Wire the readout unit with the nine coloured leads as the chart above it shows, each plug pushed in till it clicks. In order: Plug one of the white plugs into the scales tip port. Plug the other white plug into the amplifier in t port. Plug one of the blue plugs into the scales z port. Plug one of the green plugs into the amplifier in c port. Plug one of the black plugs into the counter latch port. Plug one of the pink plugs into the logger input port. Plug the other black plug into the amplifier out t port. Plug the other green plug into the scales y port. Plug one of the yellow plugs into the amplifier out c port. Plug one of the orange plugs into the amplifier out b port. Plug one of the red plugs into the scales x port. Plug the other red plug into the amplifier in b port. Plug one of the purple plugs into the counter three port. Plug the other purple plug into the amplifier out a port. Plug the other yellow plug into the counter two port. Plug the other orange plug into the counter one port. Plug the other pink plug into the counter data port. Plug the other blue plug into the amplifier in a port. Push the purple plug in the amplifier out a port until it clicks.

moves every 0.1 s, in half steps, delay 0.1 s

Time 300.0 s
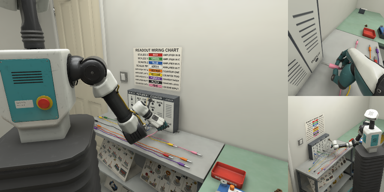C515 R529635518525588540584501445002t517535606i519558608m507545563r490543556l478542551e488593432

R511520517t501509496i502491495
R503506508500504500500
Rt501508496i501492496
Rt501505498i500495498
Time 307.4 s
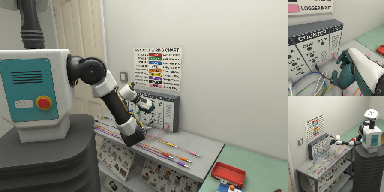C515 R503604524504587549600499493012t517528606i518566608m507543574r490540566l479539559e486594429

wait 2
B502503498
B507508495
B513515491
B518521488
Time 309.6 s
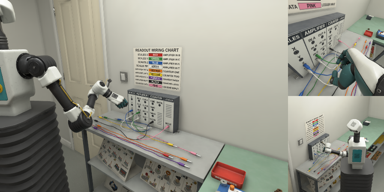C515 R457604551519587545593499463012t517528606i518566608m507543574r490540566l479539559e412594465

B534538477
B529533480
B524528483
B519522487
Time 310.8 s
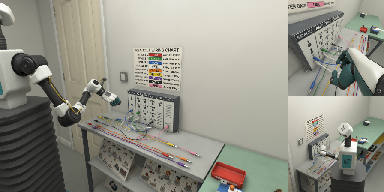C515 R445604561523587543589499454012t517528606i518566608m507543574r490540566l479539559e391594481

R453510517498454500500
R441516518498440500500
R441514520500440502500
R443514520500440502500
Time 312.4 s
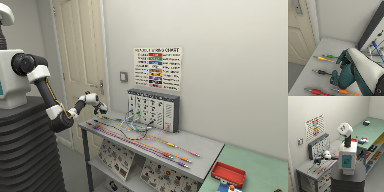C515 R407629574464588531568502573012t517528606i518566608m507544574r490540566l479539559e387594464

R494518504
R498500502500500500500
R498498500
hold
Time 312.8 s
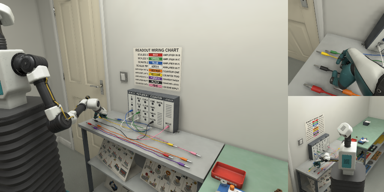C515 R405636575462588528563502577012t517528606i518566608m507543574r490540566l479539559e384595465

R487512509500498500500t500502499i500498499
R466536528498496500500t501506498i501494497m500500498r500500498l500500498
R456550537498494500500t500502499i500497499m499500500r500500499l501500500
R464546530t501506498i501495498m500500498r500500498l500500498
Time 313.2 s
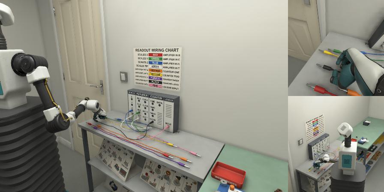C515 R401641578461588527562503578006t518532605i518562606m507543573r490540565l479539559e380598468

R481536515t500498502i500502502m500500501r500500501l500500501
R492528505
R498518500i499503502m500500502
hold
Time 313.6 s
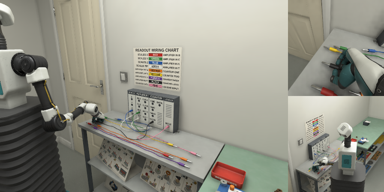C515 R398649581461588526561503579007t518531606i518563607m506543574r490540566l479539559e372600474

hold
Ri499502501
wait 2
Rt499505500i500497501
Rt500505500i501496501
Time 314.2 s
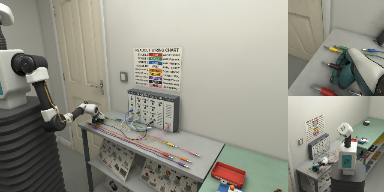C515 R398649581461588527561502579008t518530607i518563607m506543574r490540566l479539559e372600474

hold
Rt500501500i500495500
Rt500501498i500497498m500500499
Rt501505497i501494497m500500497r500500497l500500498
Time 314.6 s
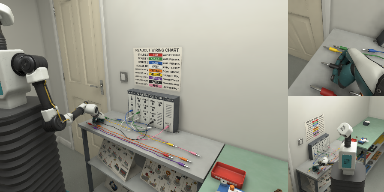C515 R398649582461588527561502579003t518534607i518559608m506543574r490540566l479539559e372600474

Rt501509495i502491495l501500497
Rm500500497r500500497
R498498500m500500497r500500497l501501497
R500488500m500500497r500500497
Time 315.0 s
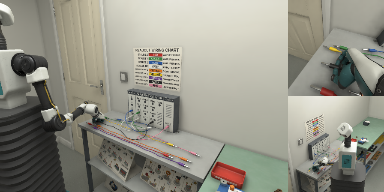C515 R398649581461588527561503579001t518535605i519558607m507543571r490540563l479539557e372600474

R504472500500502500500m500500497r500500497l500500498
R516452497500508500500t500505498i500495498m500500497r500500497l500500498
R532436494500516500500t500503499i500497499m500500497l500500498
R553418489500528498500m500500497r500501498l500501498
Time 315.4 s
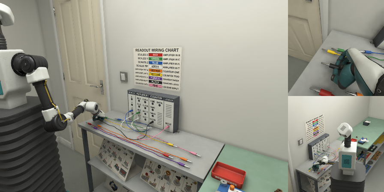C515 R400643581462588528564503577002t518534606i518558607m507543567r490540559l479540554e374600473

R571404485500536498500
R581400481500542500500i501496498m500501498l500501499
R587406476500544500500t501505498i501495498r499501499l500501499
R596428468500548498500t501506497i501494497
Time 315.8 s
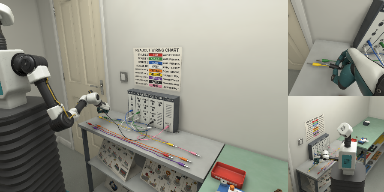C515 R415625578471588537581503558002t517534606i519558607m507544564r490541558l478541552e386596469

R606448459500552498500t501507497i501493497m500501499r500501499
R611472449500556500500t501508496i501493496r500501499
R615484443500558498500t501509496i502492496
R620490438500560498500r500501499
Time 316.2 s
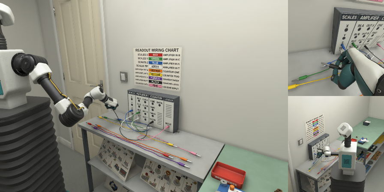C515 R438616569486588545597502525002t518534606i518558607m507545563r490542556l478542551e403584463

R619492442500558498500t501508497i501493497
R619492442500558498500t501507497
R619494442500558498500t501508496
R615496446500556498500t501509496i502492496
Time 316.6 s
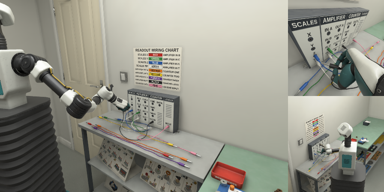C515 R463615557506588546599501485002t518535606i518558607m507545563r490543556l478542551e416571459

R607506451500554498500
R588534466500548500500
R565564482500540500500
R538590504498528500500
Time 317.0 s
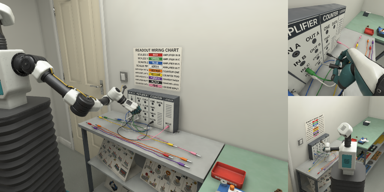C515 R485619548522588542588501452002t518535606i519558608m507545563r490543556l478542551e418571465

R519600517498520498500
R510586525500514498500
R508560526500508498500
R503526518
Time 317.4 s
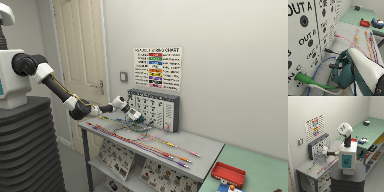C515 R491637551528588538580501440002t518535606i519558608m507545563r490543556l478542551e407584483

R497508508
Rt501508496
Rt501505498i500495498
Rt501504498i500496498
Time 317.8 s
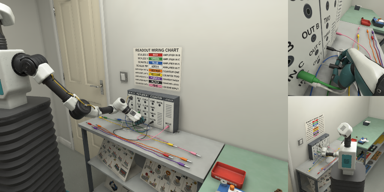C515 R491639552528588537580500440002t518535606i519558608m507545563r490543556l478542551e405585488

hold
R498498502500502500500t500504498
R502498506502506498500m500500501r500500501
R505498510504512498500
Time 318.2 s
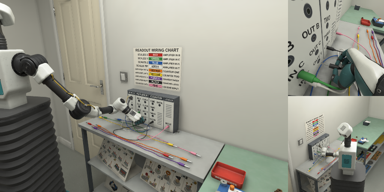C515 R491639552528588537579500439003t518534606i519558608m507545563r490543556l478542551e405585488

R507498514504512498500
R507498514502508498500
R507498514
R505496510
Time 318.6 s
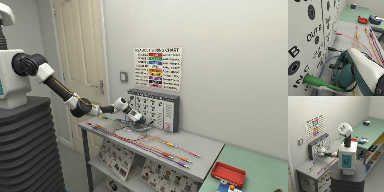C515 R493640555532587537575500434003t517534606i519558608m506545564r490543557l478542551e404585494

R502496506
hold
hold
hold
R498494500498498500500t501506498i501494498
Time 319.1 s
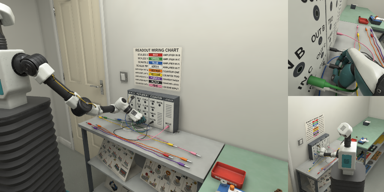C515 R494640556532587537575500434003t517534606i519558608m506545564r490543557l478542551e404585497

R500494502t501509496i501491496l500500501
R502494506500498500500t501511495i501490495
R505494508r499500499l501500500
R507494512502498500500t501512494i502489494m500500499l500500499
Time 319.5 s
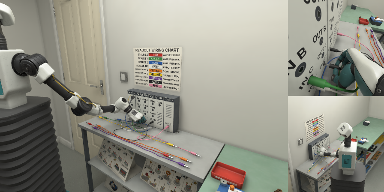C515 R494639557532587537576500435002t517535606i518558608m507545564r490543557l478542552e404584498

R507494514502498498500t502514493i503487492
R507494516502498498500t503516492i503485491
R505494516502498498500t504518490i504483490r500501500
R505494516504498498500t504519488i504482488
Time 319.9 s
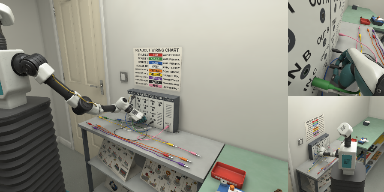C515 R495639558532587538576500435001t516535606i518558608m507545563r490542556l478542551e404584500

R505494520t504521487i504480487
R512492525
R514492531
R512492525
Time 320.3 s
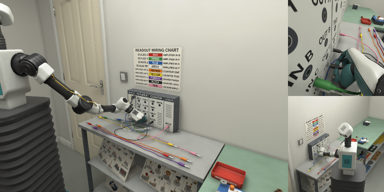C515 R496639559532586539576500435001t516536605i519558608m507545563r490543556l478542551e404583503

R505492518
hold
hold
R498494506
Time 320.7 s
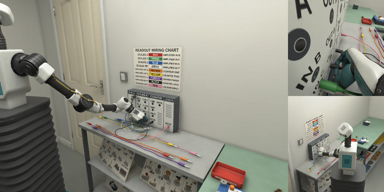C515 R497640561532586539576500435001t515536605i519558608m507545563r490543556l478542551e404582505

R496496498
R494498496
hold
R496496500
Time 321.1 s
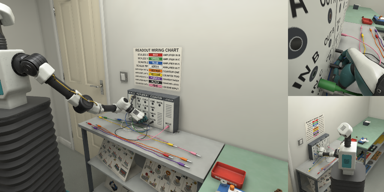C515 R497640561533586539577500436001t517536606i519558608m507545563r490543556l478542551e404583503

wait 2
Rt503519489i503482488m500500501l500500501
R496496498t502509495i501491494m500499505r500500503l501500501
Rt501497500i499503499m500499506r501496506l501499504
R496492496t501492502i499507500m500498508r501496507l501498505
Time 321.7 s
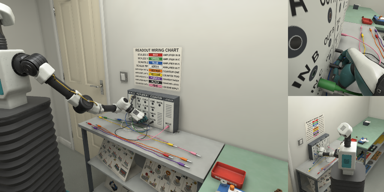C515 R497640561532586539577501436001t517536606i519558608m507545564r490543557l478542552e404583503

R492484493t500491502i499508500m500499506r500498506
R489470487t500494501m500500505r499501504
R485452479t500498499i500502500r500500502l500500502
R480430473t500501499r500500502
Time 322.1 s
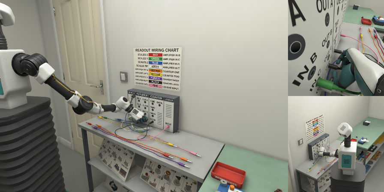C515 R496637560532586539577500436012t518527607i517566607m507543573r490540564l478540557e405583499

R474408468i500499500r500500501l500500502
R468392466500498500500
R458398477500488500500
R447418493498476500500
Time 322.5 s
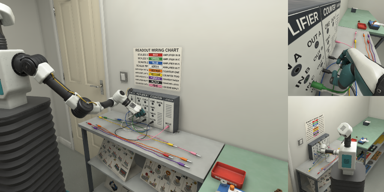C515 R491621554533586540577500436012t518528606i517566607m507544574r490540566l478540559e410581484

R435454516498462502500
R426480535498452502500l501499501
R421496547498444502500
R419500553498440500500
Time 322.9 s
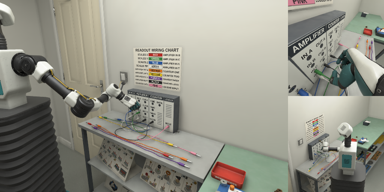C515 R479611556522586545590500456012t518528606i517566607m507544574r490540566l478539559e416574470

R419504555498438500500
R418506557498438502500
R420504557498438502500
R420504557498438502500
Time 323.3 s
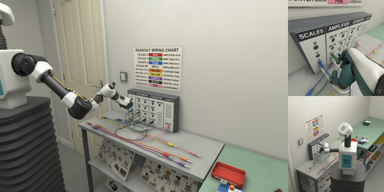C515 R462612566502587549600500496011t518529606i517566607m507544574r490540566l479539560e414575466

R420504557498438500500
R420504557500440500500
R420506557500440500500
R423512555498444502500
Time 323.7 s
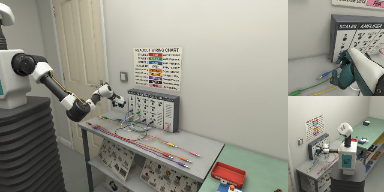C515 R445613578481588544593501538011t518529606i517566607m507544574r490540566l479539560e410580469

R431526551498448502500
R439542544498456500500
R450560535500464500500
R458572529500468500500
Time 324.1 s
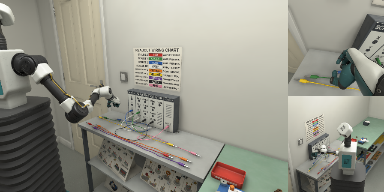C515 R431619587467588533573502568011t518529606i517566607m507544574r490540566l479539560e403587478

R462578527500472500500
R463574524498474500500
R477548516
R490518505500494498500
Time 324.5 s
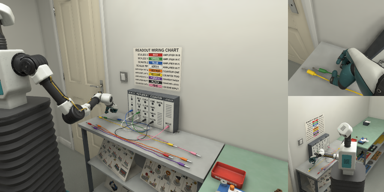C515 R423634593460588525558503582011t518529606i517566607m507544574r490540566l479539560e395592486

hold
hold
hold
R477520512t500502499i500498499
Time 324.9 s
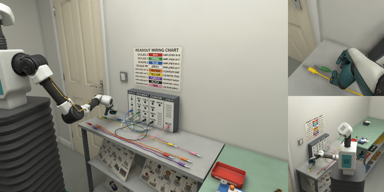C515 R422637593460588524555502583011t518529606i517566607m507544574r490540566l479539560e394593488

R458544525t500506498i501494498m500500498r500500498l500501498
R454550525500498502500t500503499i500498499m499500500r500500499l500500499
R471538516t501507498i501494498m500500498r500501498l500501498
R488528505500500500500t500497502i500502502m500500501r500500501l500500501
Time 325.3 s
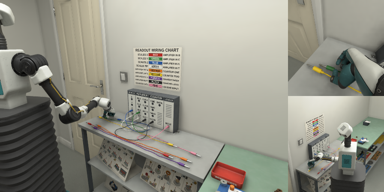C515 R416644597459588524555503583006t518532605i518562606m506544573r490540565l479539558e387595492

R496522500
R498510500t499495502m500500502
hold
Ri499501500
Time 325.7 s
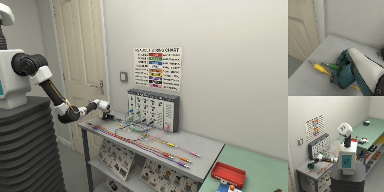C515 R414649598459588524555503584008t518531607i518563607m506544574r490540566l478539559e385596494

hold
R498500498t500499500
R498500498
hold
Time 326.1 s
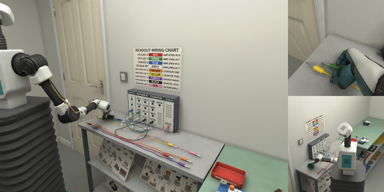C515 R414649598459588524555503583009t517530606i518564607m506544574r490540566l478539559e385596494

Ri500501501
Rt500504500i500496501
Rt500505500
Ri501495500
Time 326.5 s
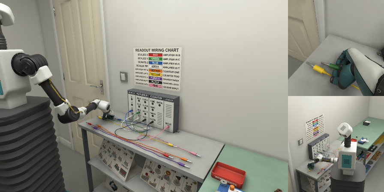C515 R414649598459588524555502584008t518530606i518563608m506544574r490540566l478539559e385596494

Ri501495500
Rt500498500i500499500
Rt500502498i500496498m500500499r500500499l500500499
Rt500507496i501493496m500500497r500500497l501500497
